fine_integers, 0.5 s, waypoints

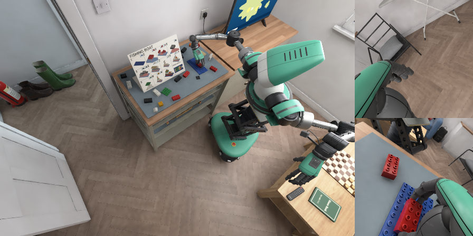R 349 -502 45, -8 3 -100, -31 95 6, 57, tips 17 11 125, 23 83 125, 6 83 125, -10 43 57, -22 42 52. L 244 500 265, 0 1 -100, -77 -64 0, 96, tips 15 12 123, 21 -106 124, 4 -106 125, -13 -107 122, -28 -104 102. Base. Camera 865 476 1054, -16 -44 -88, -96 26 4
34900,-50190,4516,4925,-30243,-667,5717,1677,1070,12465,2316,8292,12526,586,8283,12505,-991,4281,5654,-2222,4190,5150,24428,50027,26531,-28366,13359,38,9600,1511,1201,12308,2107,-10572,12421,399,-10626,12528,-1252,-10685,12157,-2814,-10442,10219,0,0,0

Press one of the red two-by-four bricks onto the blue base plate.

34290,-49947,4289,4957,-30339,-616,4222,1912,5241,11355,2168,6145,12215,581,6203,12009,-993,4283,5583,-2142,4146,5078,24474,49991,26549,-28365,13360,48,9600,1512,1201,12308,2107,-10572,12421,399,-10626,12528,-1252,-10685,12157,-2814,-10442,10219,-12,5,1
